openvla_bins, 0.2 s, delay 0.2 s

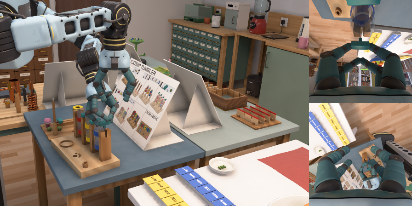R -112 -22 965, -3 93 37, -99 1 -12, 45, tips 18 -31 131, 19 30 131, -19 31 131, -19 -30 131. L -162 57 1153, 29 95 -12, 81 -18 56, 33, tips 18 23 130, 19 -25 131, -19 -5 125, -19 5 125. Base. Camera 661, 4 -93 -36

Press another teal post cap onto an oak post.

128 128 128 128 128 128 104 128 128 128 128 128 128 128 128 128 128 128 128 128 131 132 125 126 124 41 128 128 128 128 128 128 128 128 128 128 128 128 128 128 128
